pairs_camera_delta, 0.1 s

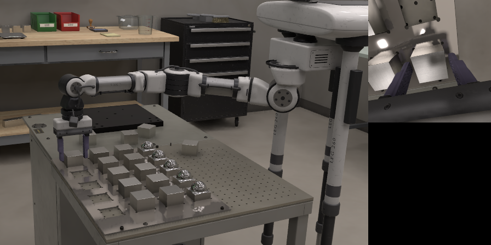R -348 104 1643, -3 96 26, -89 10 -45, 66. Base. Camera 619, 4 -96 -29

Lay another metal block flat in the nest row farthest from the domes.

position x=+1 y=-21 z=-4 | base forward=+0 left=+0 turn_left=+0.0
